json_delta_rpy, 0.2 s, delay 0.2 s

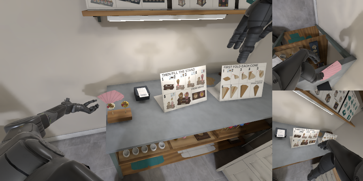R 431 -64 550, 0 0 -100, 100 0 0, 96, tips 15 -12 123, 21 106 124, 4 106 125, -13 107 122, -28 104 102. L 436 621 1, 93 -36 0, 0 0 100, 40, tips 15 -20 125, 23 -74 125, 6 -74 125, -10 -40 66, -22 -39 60. Base. Head 28 40. Camera 66 43 639, 68 36 -64, 47 -88 0

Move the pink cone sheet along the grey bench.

{"right": {"position": {"x": 0.4, "y": -0.2, "z": -0.1}}, "left": {"position": {"x": 15.8, "y": -6.2, "z": -0.2}, "rotation": {"roll": -0.1, "pitch": 0.0, "yaw": -0.4}}}
